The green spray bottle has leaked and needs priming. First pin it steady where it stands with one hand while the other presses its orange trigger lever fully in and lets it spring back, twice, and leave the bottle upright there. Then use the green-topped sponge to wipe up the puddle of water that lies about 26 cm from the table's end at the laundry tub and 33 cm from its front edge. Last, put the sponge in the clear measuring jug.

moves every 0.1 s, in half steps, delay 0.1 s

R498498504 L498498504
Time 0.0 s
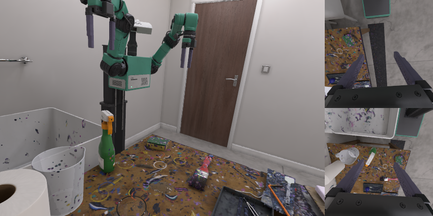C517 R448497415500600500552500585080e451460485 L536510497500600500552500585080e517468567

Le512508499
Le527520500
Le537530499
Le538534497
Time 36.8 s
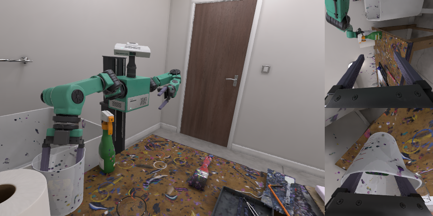C517 R441587349503593463597506522068e445531446 L504562496461531413513595528080e533533621

R499480506
R500464509
R500440513496500500500
R499420515491500500500
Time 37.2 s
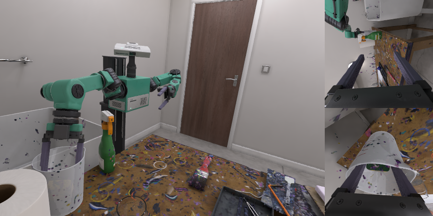C517 R441582350503593463597506522068e445529446 L504562496461531413513595528080e533533621

R501402516485500499500
R501394519482500500512e518438543
R500394527487500500500e510446541
R496404534e502462530
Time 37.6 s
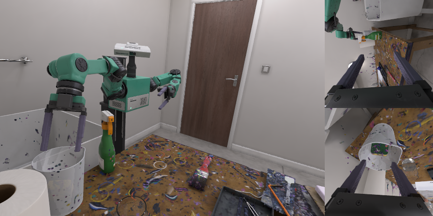C517 R441561353503588453597508521074e449517454 L504562496461531413513595528080e533533621

R496428529e497478519
R499454520e497486510
R499478511
hold
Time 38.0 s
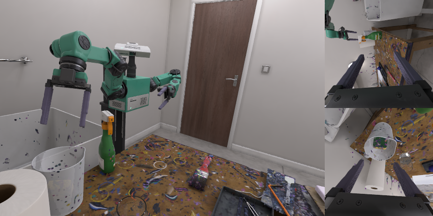C517 R441548358503587452597508521080e449511459 L504562496461531413513595528080e533533621

hold
hold
hold
hold
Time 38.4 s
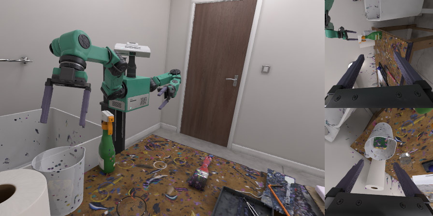C517 R441548358503588452597508521080e449510459 L504562496461531413513595528080e533533621

R499500502
hold
R499498502
hold
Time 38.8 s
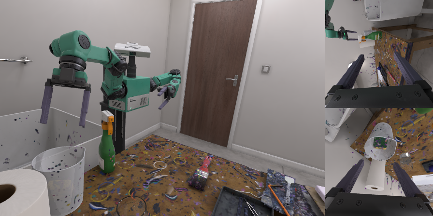C517 R441548358503588452597508521080e449510459 L504562496461531413513595528080e533533621

hold
hold
hold
hold
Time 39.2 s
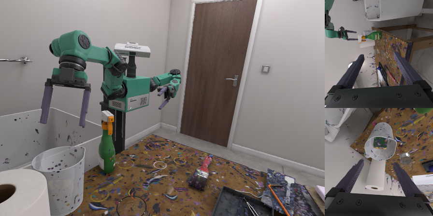C517 R441548358503588452597508521080e449510459 L504562496461531413513595528080e533533621

hold
hold
hold
hold
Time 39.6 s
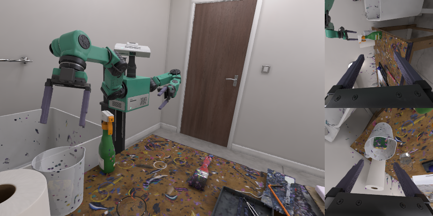C517 R441548358503588452597508521080e449510459 L504562496461531413513595528080e533533621

hold
hold
hold
hold
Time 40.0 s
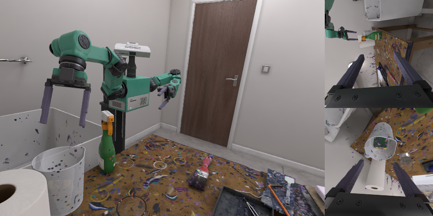C517 R441548358503588452597508521080e449510459 L504562496461531413513595528080e533533621

hold
hold
hold
hold
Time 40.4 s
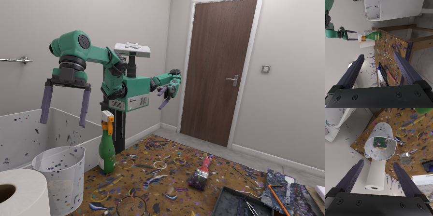C517 R441548358503588452597508521080e449510459 L504562496461531413513595528080e533533621

done
